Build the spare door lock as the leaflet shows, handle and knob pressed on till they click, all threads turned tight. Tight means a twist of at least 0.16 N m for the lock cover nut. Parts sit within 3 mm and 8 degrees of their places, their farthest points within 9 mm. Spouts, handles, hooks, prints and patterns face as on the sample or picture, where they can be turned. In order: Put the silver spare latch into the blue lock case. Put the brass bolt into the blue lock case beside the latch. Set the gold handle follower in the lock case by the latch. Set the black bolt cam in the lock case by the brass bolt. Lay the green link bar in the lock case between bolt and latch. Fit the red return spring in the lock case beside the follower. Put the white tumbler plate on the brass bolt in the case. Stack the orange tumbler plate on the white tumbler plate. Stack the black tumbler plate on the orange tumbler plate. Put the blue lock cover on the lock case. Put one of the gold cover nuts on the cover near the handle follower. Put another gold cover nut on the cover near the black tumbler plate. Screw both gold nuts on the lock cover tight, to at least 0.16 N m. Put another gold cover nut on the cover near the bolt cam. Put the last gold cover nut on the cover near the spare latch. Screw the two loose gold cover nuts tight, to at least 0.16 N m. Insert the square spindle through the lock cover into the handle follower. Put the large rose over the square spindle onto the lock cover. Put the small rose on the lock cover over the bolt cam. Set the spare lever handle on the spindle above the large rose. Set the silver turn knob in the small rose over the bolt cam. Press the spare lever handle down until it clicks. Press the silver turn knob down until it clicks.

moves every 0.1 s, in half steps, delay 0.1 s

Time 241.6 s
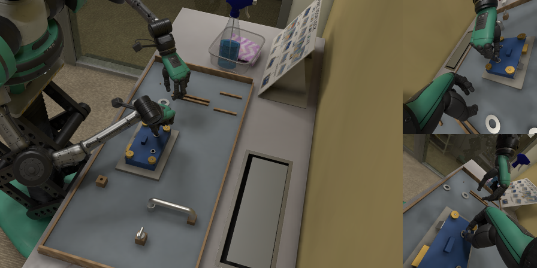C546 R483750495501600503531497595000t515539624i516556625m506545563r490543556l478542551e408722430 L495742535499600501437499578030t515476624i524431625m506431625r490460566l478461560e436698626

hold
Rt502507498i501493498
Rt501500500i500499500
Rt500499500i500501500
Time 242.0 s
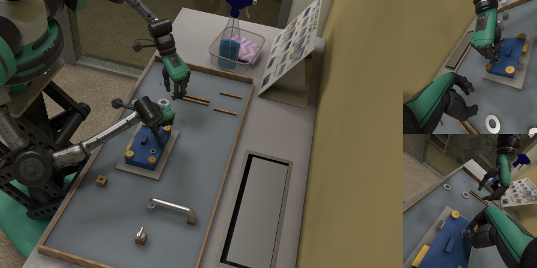C546 R483751495501600503531497595000t515539624i516557626m506545563r490543556l478542551e408722430 L495742535499600501437499578030t515476624i524431625m506431625r490460566l478461560e436698626

Rt500499500i500501500
Rt500498500i500502500
Rt500498500i500503500
Rt500497499
Rt500497500m500498503r500499504l501498502
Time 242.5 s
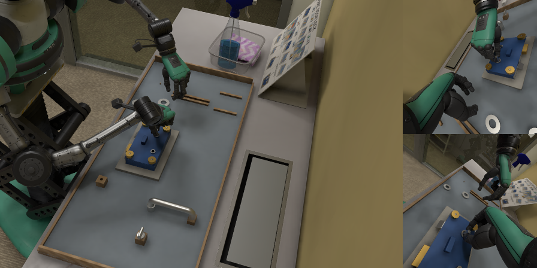C546 R483751495501600503531497595002t515536625i516559626m506545563r490543556l478542551e408722430 L495742535499600501437499578030t515476624i524431625m506431625r490460566l478461560e436698626

Rm500499503l500499503
Rm500499507r500497504l501498505
Rt500499500m500501505r500499505l500499504
Rm500500503r500499505
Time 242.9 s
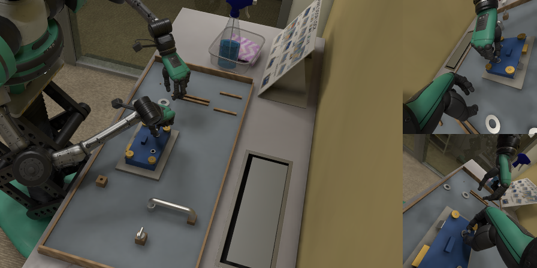C546 R483751495501600503531497595005t515533625i516561626m506544567r490541560l478540554e408722430 L495742535499600501437499578030t515476624i524431625m506431625r490460566l478461560e436698626

R500494500m500500502r500500504l500500502
R500482500m500500502
R500466500m500500502l500500502
R498456501m500500502r500500501
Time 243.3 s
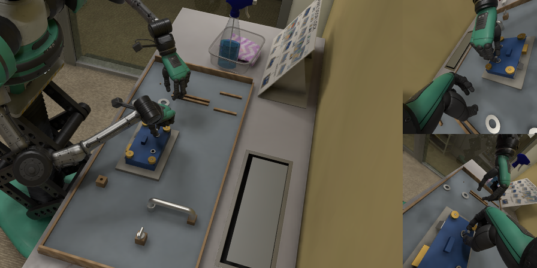C546 R483749495501600503531497595005t515532625i516561626m506544571r490540565l478540558e408721430 L495742535499600501437499578030t515476624i524431625m506431625r490460566l478461560e436698626

R500456500m500500502l501500501
R500468500m500500502
R500482500l501499501
hold
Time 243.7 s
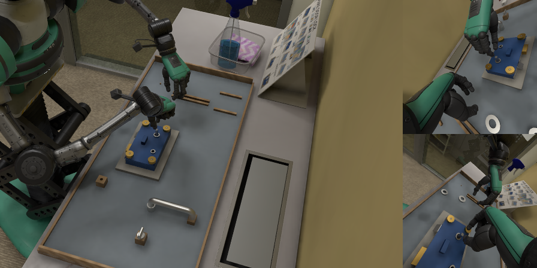C546 R483741495501600503531497595005t515532625i516561626m506544573r490540566l479540559e410719430 L495742535499600501437499578030t515476624i524431625m506431625r490460566l478461560e436698626

hold
hold
Lt500501501i499498501m500501500
Lt500508501i498489502m499508496
Lt500521502i496477502m499519479
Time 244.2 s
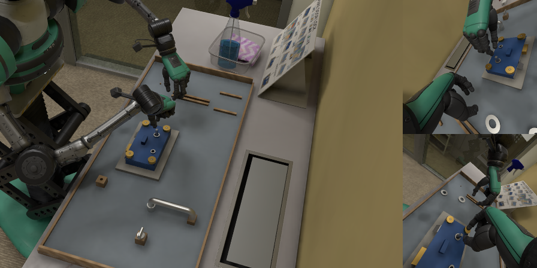C546 R483740495501600503531497595005t515532625i516561626m506544574r490540566l479539560e411719430 L495742535499600501437499578032t515477625i524429626m506431625r490460566l478461560e436698626

Lt500530499i495471499m500524461
Lt500527497i494476496m501515459
Li495487496m501505477
Lm501502491
